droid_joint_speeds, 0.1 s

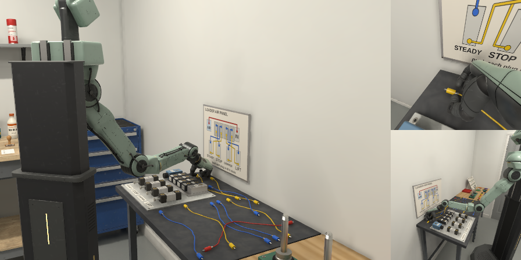R joints 29 30 67 13 -52 24, 761 -285 0, 36 33 -87, 68 -74 0, 12, tips 22 34 129, 24 78 130, 8 53 89, -14 48 80. Torso joints 668. Base. Camera -1187 -768 651, 95 24 -19, 25 -97 0

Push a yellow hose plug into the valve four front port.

[-0.02, 0.01, -0.15, 0.01, 0.14, -0.01, 0.93, 0.000, 0.021, -0.010, 0.000, -0.016, -0.010, 0.000, 0.000, -0.013, -0.003, -0.004, -0.013, 0.000, 0.000, 0.000, 0.00]
